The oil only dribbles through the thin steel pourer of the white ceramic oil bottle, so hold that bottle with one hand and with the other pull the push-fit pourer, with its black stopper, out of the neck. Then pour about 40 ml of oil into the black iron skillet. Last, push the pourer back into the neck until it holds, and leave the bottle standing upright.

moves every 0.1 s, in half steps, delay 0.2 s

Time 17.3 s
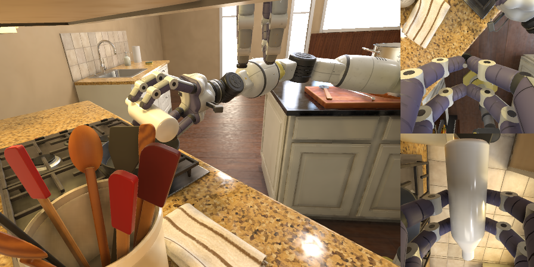C525 R461550390426501433506400492050t530463733i529539733m471538733r471464733e616548520 L532514382500600500513500599001t529510733i529484734m471489733r471509733e624478326

R496502500494500496500
hold
hold
Li499528486
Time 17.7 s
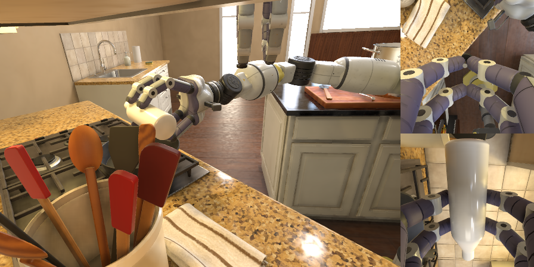C525 R460551390426500433502400497050t530463733i529539733m471538733r471464733e615551520 L532514382500600500513500599001t529510733i529484734m471489733r471509733e624478326

hold
hold
R502498500498500498500
hold
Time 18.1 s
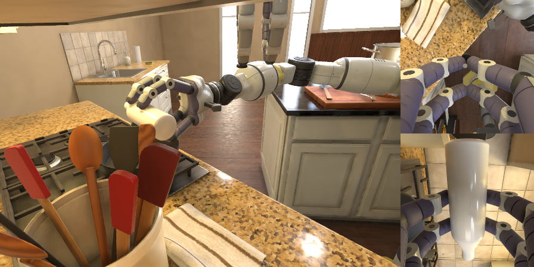C525 R460551390426500433503400497050t530463733i529539733m471538733r471464733e615551520 L532514382500600500513500599001t529510733i529484734m471489733r471509733e624478326

hold
R500496500498500498500
R498494500496500496500
R500494500 Li499528486
